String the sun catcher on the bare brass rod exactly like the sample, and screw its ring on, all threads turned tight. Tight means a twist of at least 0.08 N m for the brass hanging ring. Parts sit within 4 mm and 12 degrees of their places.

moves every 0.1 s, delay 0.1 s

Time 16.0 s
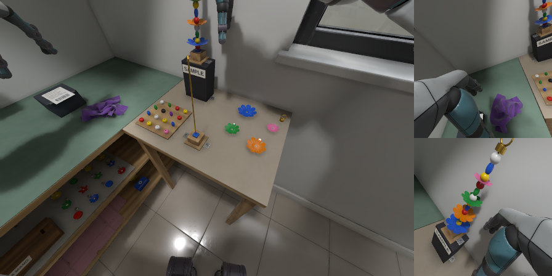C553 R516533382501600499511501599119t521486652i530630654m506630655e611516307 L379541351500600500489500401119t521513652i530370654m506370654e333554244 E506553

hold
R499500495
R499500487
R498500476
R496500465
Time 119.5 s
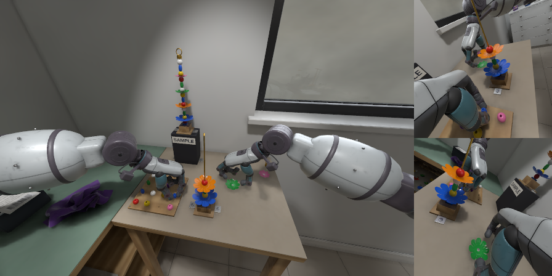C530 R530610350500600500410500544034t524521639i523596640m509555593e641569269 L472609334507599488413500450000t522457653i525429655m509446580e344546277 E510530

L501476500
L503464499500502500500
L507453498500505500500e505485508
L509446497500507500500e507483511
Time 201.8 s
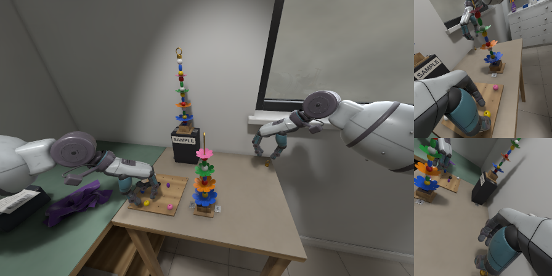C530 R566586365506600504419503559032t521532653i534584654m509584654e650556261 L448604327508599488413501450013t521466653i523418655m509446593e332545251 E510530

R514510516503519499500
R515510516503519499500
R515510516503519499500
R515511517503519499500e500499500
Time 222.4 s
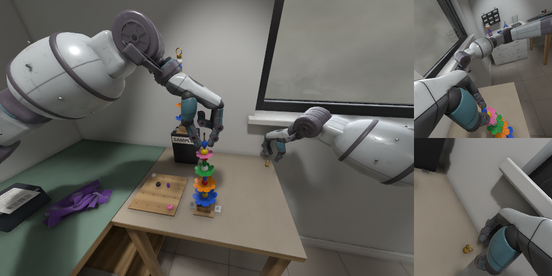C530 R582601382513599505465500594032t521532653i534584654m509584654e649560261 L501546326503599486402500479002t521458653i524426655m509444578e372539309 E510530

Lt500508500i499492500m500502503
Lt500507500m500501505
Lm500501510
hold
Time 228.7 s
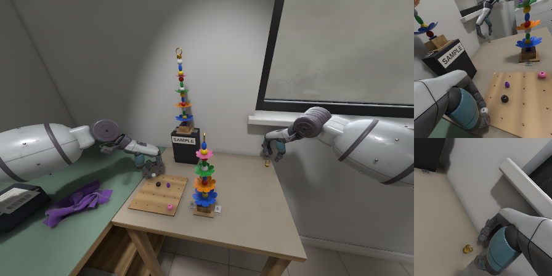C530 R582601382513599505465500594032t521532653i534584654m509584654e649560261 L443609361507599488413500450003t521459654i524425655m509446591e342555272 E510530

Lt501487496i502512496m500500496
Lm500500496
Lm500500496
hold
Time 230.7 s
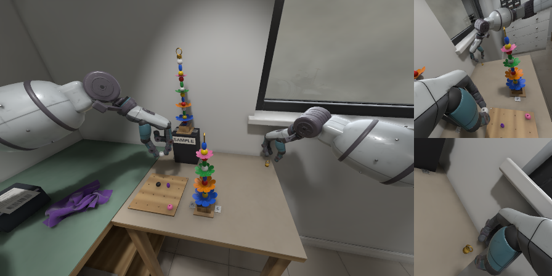C530 R582601382513599505465500594032t521532653i534584654m509584654e649560261 L462569349505599487407500462003t522458653i524426654m509444578e348549284 E510530

L527457484500505500500e518487524
L526457484499505500500e519485524
L526457484499506500500e523484526
L527458485500506500500e523484525
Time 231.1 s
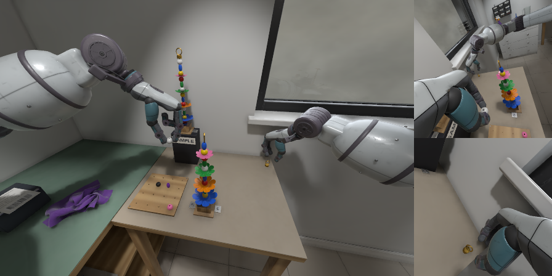C530 R582601382513599505465500594032t521532653i534584654m509584654e649560261 L474551342504599487405500470003t522458653i524426654m509444578e356543294 E510530

L528460484500505500500e524483524
L532466480499504500500e526484524
L537474478500503500500e527484523
L539487477e525488520
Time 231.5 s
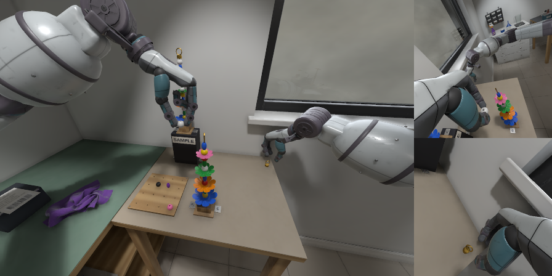C530 R583601382513599505465500594032t521532653i534584654m509584654e649560261 L486534334503599487403500478003t522458653i524426654m509444578e367536305 E510530

L534497480e519494515
L522506487e510499508
L511510494
L503507498
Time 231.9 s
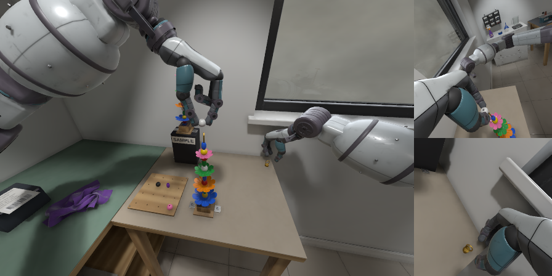C530 R582601382513599505465500594032t521532653i534584654m509584654e649560261 L500531326502599487402499479003t522458653i524426654m509444578e376532312 E510530

hold
hold
hold
hold
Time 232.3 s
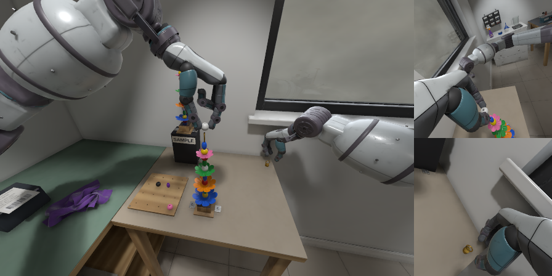C530 R582601382513599505465500594032t521532653i534584654m509584654e649560261 L501532325502599487402499479003t522458653i524426654m509444578e376533312 E510530

L499502501
L498504501
L498505500
L499505500
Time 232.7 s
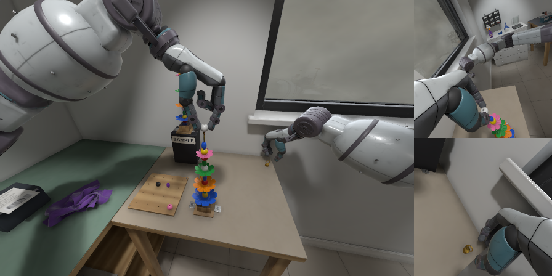C530 R582601381513599505465500594032t521532653i534584654m509584654e649560261 L501534326502599487402500479003t522458653i524426654m509444578e376533311 E510530

L500505500
L500505500
L500503500
hold
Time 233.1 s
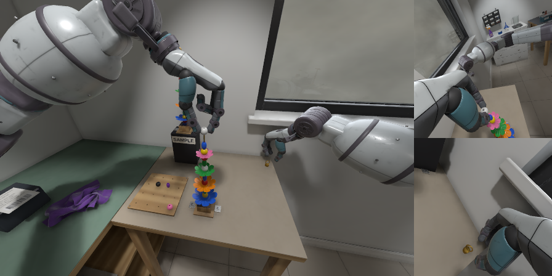C530 R582601381513599505465500594032t521532653i534584654m509584654e649560261 L501536326502599487402500479003t522458653i524426654m509444578e375534311 E510530

hold
L500505500
L500509500
L500510500
L500508500t500490497i501509497
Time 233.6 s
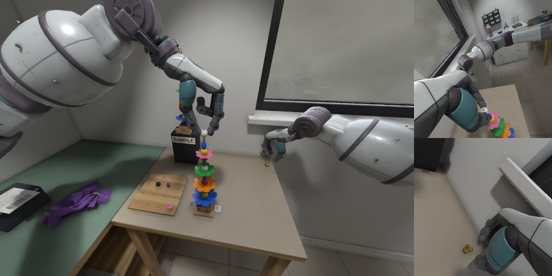C530 R582601381513599505465500594032t521532653i534584654m509584654e649560261 L501538326502599487402500479003t522458653i524426654m509444578e374536310 E510530

L500505500t500497499i500503499
Lt500501500i500499500
hold
Lt500501500
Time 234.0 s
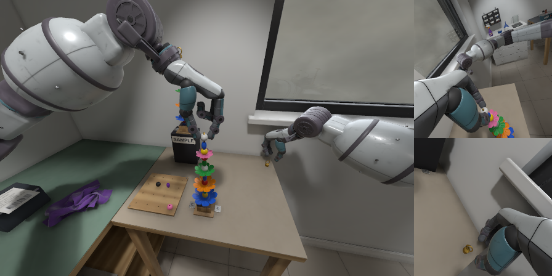C530 R582601381513599505465500594032t521532653i534584654m509584654e649560261 L501540326502599487402500479005t521459653i524424655m509444578e374537310 E510530

Li500499500
Lt500503500i499497500
Lt500506500i499494500m500502503
Lm500501505
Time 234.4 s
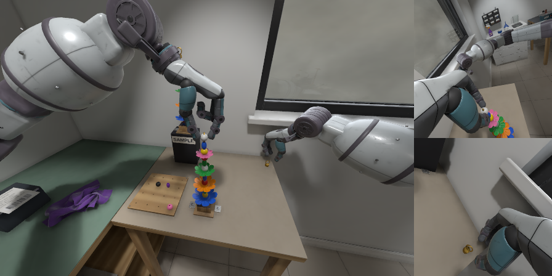C530 R582601381513599505465500594032t521532653i534584654m509584654e649560261 L501540326502599487402500479007t521461653i523423655m509444578e374537310 E510530

Lt500503500i500498500m500501510
hold
Lm499500504
Lm499500503
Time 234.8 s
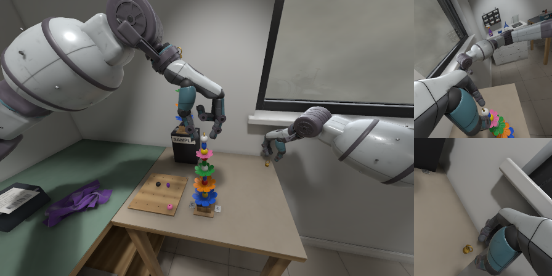C530 R582601382513599505465500594032t521532653i534584654m509584654e649560261 L501540326502599487402500479013t521466653i523418655m509446588e374537310 E510530

hold
Lm500500503
L500499501m500500503
L498494509
L495489519
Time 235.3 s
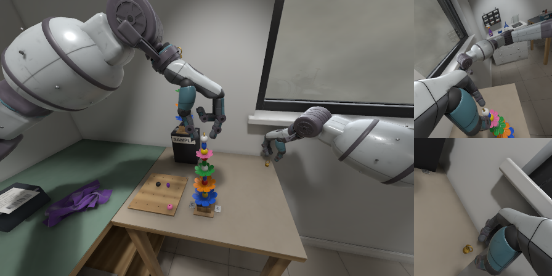C530 R582601382513599505465500594032t521532653i534584654m509584654e649560261 L501539326502599487402500479013t521466653i523418655m508446592e374537310 E510530

L488489529500500499500e497498498
L479492535502500497500
L464496529504501494500
L451499519506501492500
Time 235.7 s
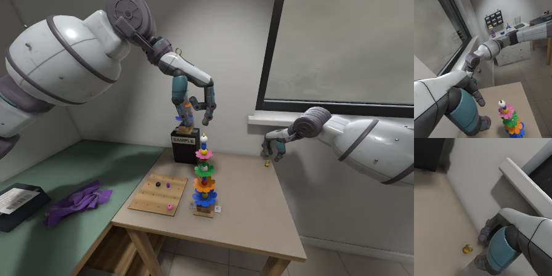C530 R582602382513599505465500594032t521532653i534584654m509584654e649560261 L494536339506599489402503479013t521466653i523418655m508446593e373537310 E510530

L445500514507500491500e455513458
L445500512507500491500e457510455
L447500513507501491500e462511456
L450500513507501491500e468508458
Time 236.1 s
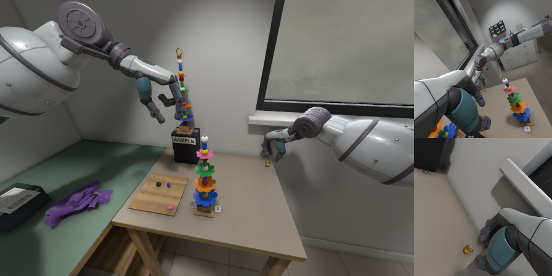C530 R583601382513599505465500594032t521532653i534584654m509584654e649560261 L471536346519598499404519481013t521466653i523418655m508446593e356543294 E510530

L460501511505501493500e476505466
L473501507503500496500
L488501504501500498500
hold
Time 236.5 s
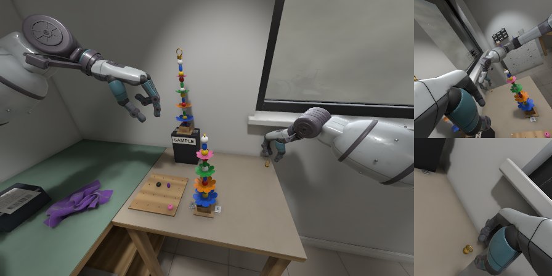C530 R583602382513599505465500594032t521532653i534584654m509584654e649560261 L456536351529595506406530483013t521466653i523418655m508446593e345545279 E510530

hold
L500501500500500501500
R498500499
R493502497
